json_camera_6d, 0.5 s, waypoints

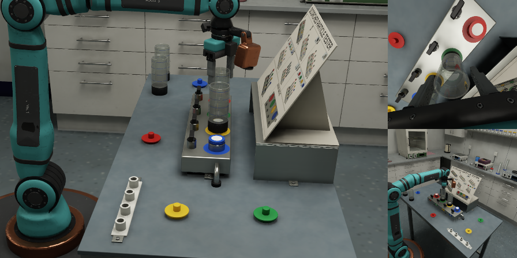R 79 -154 1615, -2 90 44, 69 -31 66, 71. Base. Camera 753, 2 -90 -44
{"arm": {"position": [0.079, -0.154, 1.615], "rotation": [-0.725, -0.316, 0.612, 0.688, -0.309, 0.656], "gripper": 0.071}, "base": [0.000, 0.000, 0.000]}

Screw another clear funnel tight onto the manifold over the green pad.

{"arm": {"position": [0.080, -0.154, 1.615], "rotation": [-0.897, 0.181, -0.403, -0.442, -0.400, 0.803], "gripper": 0.071}, "base": [0.000, 0.000, -0.001]}
